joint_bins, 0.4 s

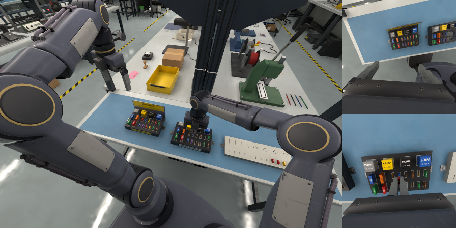R joints -27 59 30 78 -41 71 53, 422 136 74, -1 -1 -100, 27 -96 0, 4. L joints 9 -6 -14 77 -20 100 -28, 298 456 337, 0 0 -100, 0 -100 0, 110. Torso joints 479. Base. Camera 39 43 650, 56 34 -76, 52 -85 0

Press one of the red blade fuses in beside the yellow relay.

123 136 126 124 126 124 132 0 128 128 128 128 128 128 128 255 128 128 128 128
